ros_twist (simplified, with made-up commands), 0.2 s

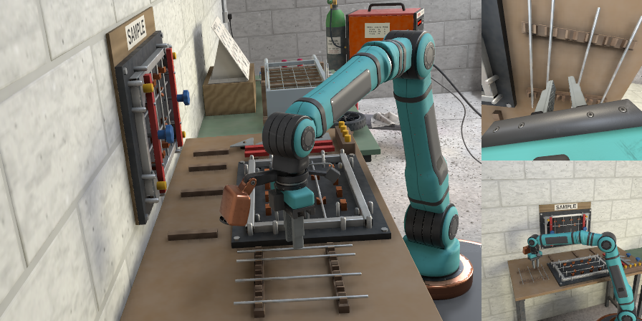R 449 636 85, 0 0 -100, -45 89 -1, 26. Camera 380 1728 663, 14 -93 -34, -99 -12 -8

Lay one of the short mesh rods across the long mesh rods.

twist: {linear: {x: -0.021, y: 0.233, z: 0.000}, angular: {x: 0.00, y: 0.02, z: -0.70}}
gripper: {position: 0.026}
